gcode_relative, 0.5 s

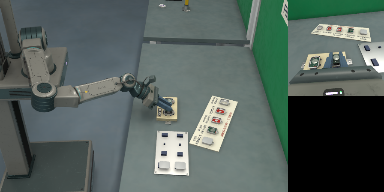R 665 -243 54, 83 -10 -54, -12 -99 0, 19. Camera 492 -1566 1101, 4 80 -60, 100 -5 0

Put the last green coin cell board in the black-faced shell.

G91 G1 X0.1 Y0.6 Z-2.9 A0.0 B0.0 C-0.3 S17.1
